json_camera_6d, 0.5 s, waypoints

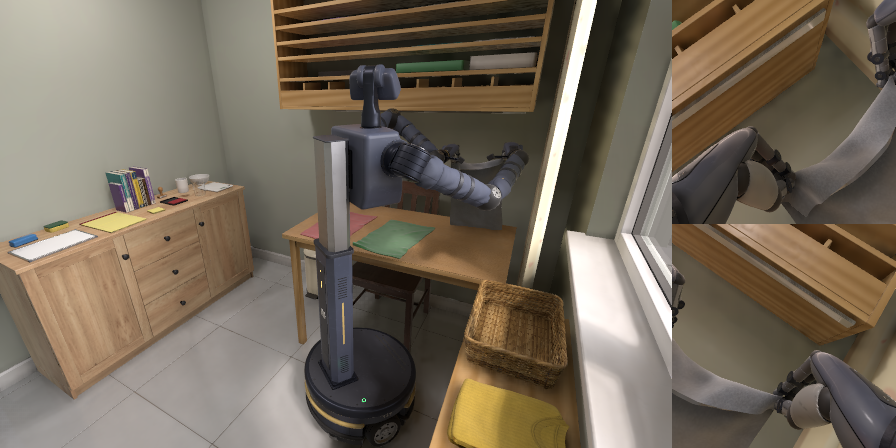R 781 -305 1574, 23 29 93, 16 -95 26, 0, tips 14 42 123, 21 53 126, 5 47 124, -13 47 121, -27 49 109. L 601 -320 1682, 52 34 79, -38 91 -14, 0, tips 14 -37 123, 20 -44 123, 2 -49 126, -12 -47 121, -27 -49 109. Base. Camera 788, -3 -92 -39
{"right": {"position": [0.781, -0.305, 1.574], "rotation": [-0.960, -0.084, 0.267, 0.155, -0.954, 0.258], "gripper": 0.000, "thumb": [0.014, 0.042, 0.123], "index": [0.021, 0.053, 0.126], "middle": [0.005, 0.047, 0.124], "ring": [-0.013, 0.047, 0.121], "little": [-0.027, 0.049, 0.109]}, "left": {"position": [0.601, -0.320, 1.682], "rotation": [0.768, 0.225, -0.600, -0.379, 0.914, -0.142], "gripper": 0.000, "thumb": [0.014, -0.037, 0.123], "index": [0.020, -0.044, 0.123], "middle": [0.002, -0.049, 0.126], "ring": [-0.012, -0.047, 0.121], "little": [-0.027, -0.049, 0.109]}, "base": [0.000, 0.000, 0.000]}

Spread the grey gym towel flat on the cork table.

{"right": {"position": [0.751, -0.235, 1.546], "rotation": [-0.961, -0.084, 0.265, 0.190, -0.894, 0.407], "gripper": 0.000, "thumb": [0.019, 0.069, 0.110], "index": [0.019, 0.031, 0.116], "middle": [0.005, 0.041, 0.121], "ring": [-0.013, 0.048, 0.122], "little": [-0.027, 0.049, 0.109]}, "left": {"position": [0.573, -0.253, 1.654], "rotation": [0.767, 0.226, -0.600, -0.458, 0.848, -0.267], "gripper": 0.000, "thumb": [0.018, -0.063, 0.111], "index": [0.019, -0.031, 0.117], "middle": [0.005, -0.039, 0.121], "ring": [-0.012, -0.048, 0.121], "little": [-0.028, -0.049, 0.109]}, "base": [0.000, 0.000, 0.000]}
